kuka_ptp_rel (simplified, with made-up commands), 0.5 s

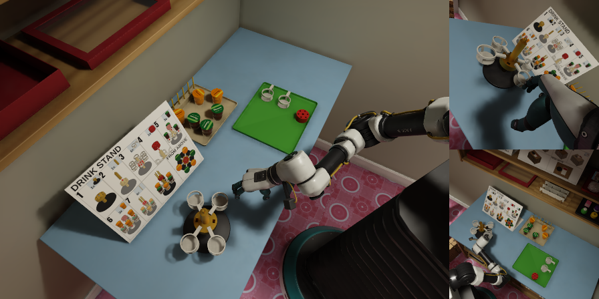R joints -16 33 119 3 -75 53, 369 -399 933, 2 1 -100, 82 -58 1, 75, tips 15 1 124, 23 92 125, 6 92 126, -10 41 65, -21 39 59. Torso joints 459. Base. Camera 613 -157 1745, -27 -46 -84, -87 50 0

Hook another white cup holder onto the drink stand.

PTP_REL {A1 -0.05, A2 0.05, A3 0.03, A4 0.01, A5 0.02, A6 0.05}
GRIP(75.3)
SET_base({forward -55.4, left -44.4, turn_left 0.01})
